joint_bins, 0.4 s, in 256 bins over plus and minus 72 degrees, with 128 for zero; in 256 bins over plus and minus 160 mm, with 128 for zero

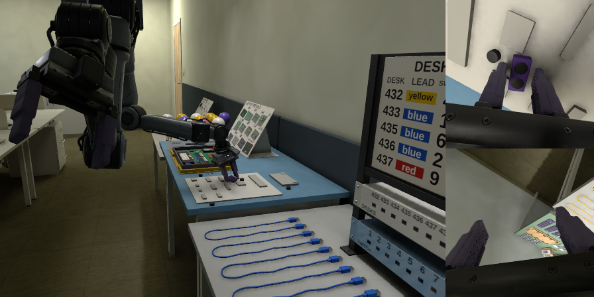R joints -6 6 94 134 4 -98 -44, -14 -706 389, -10 -67 -74, 75 43 -49, 94. L joints 1 -5 -25 84 39 -67 85, 467 114 29, 31 6 -95, -94 -16 -31, 36. Torso joints 624. Base. Camera 68 -1143 490, 27 93 -25, 96 -27 1

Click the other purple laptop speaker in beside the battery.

128 128 128 128 128 128 128 255 128 128 128 127 127 129 128 43 128 128 128 128
